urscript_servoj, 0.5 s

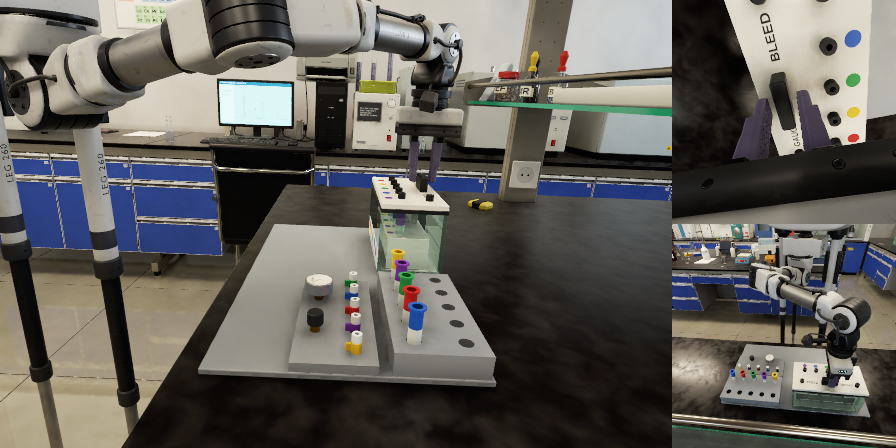R joints 11 105 -93 77 106 -90 -41, 766 284 166, 0 1 -100, -95 -30 0, 26. Torso joints 657. Base. Camera 845 -494 302, -29 91 -30, 95 31 4
servoj([0.1935, 1.8312, -1.6242, 1.3486, 1.8438, -1.5713, -0.7233])
rq_move(196)
set_torso([0.657])
set_base([0.000, 0.000, 0.0000])

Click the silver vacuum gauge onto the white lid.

servoj([0.3897, 1.8909, -1.5638, 1.5457, 1.8981, -1.5801, -0.7136])
rq_move(142)
set_base([0.000, 0.000, -0.0001])
